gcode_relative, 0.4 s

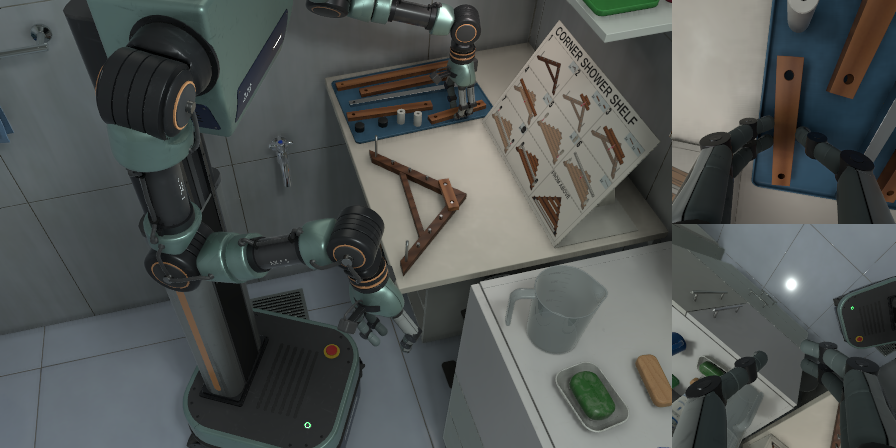R 398 -253 165, 24 -5 -97, -92 32 -25, 36, tips 0 -27 145, 12 26 147, -12 26 147. L 394 527 23, 2 -3 -100, -61 79 -4, 22, tips 0 21 146, 12 -18 147, -12 -19 146. Base. Camera 507 -802 1098, -21 62 -75, 96 27 -5

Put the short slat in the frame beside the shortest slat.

T1 G91 G1 X0.0 Y0.0 Z0.0 A0.0 B0.0 C0.0 S36.0
T2 G91 G1 X1.9 Y-5.8 Z28.3 A-0.1 B0.1 C5.2 S5.2
T2 M100 (thumb) 0.0 -8.6 -2.7
T2 M100 (index) 0.0 3.0 -1.7
T2 M100 (middle) 0.0 5.5 -1.8
